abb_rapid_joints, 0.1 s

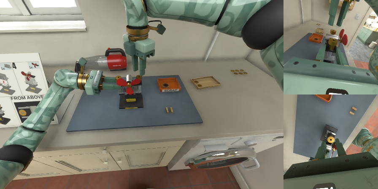R joints 119 10 -98 74 -105 112 80, 518 -24 1117, 1 0 -100, -81 -59 0, 31. L joints 46 28 -27 91 -91 82 -85, 519 65 1053, 0 -99 -14, -100 0 1, 32. Torso joints 316. Base. Head -5 46. Camera 155 -6 1353, 69 -6 -72, -8 -100 0
T_ROB_R: MoveAbsJ [119.3,10.1,-98.1,74.4,-105.5,111.9,80.4], vmax, fine, tool0;
T_ROB_R: g_MoveTo 30.8;
T_ROB_L: MoveAbsJ [46.1,27.7,-27.0,90.7,-91.1,82.5,-84.9], vmax, fine, tool0;
T_ROB_L: g_MoveTo 31.6;
Set_torso [316.3];
Set_base [0.0,0.0,0.0];
Set_head [-4.6,45.9];

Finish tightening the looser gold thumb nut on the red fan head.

T_ROB_R: MoveAbsJ [121.6,8.7,-99.8,72.3,-102.8,111.9,51.3], vmax, fine, tool0;
T_ROB_R: g_MoveTo 31.3;
T_ROB_L: MoveAbsJ [45.9,27.7,-26.8,90.9,-91.1,82.1,-84.4], vmax, fine, tool0;
T_ROB_L: g_MoveTo 0.0;
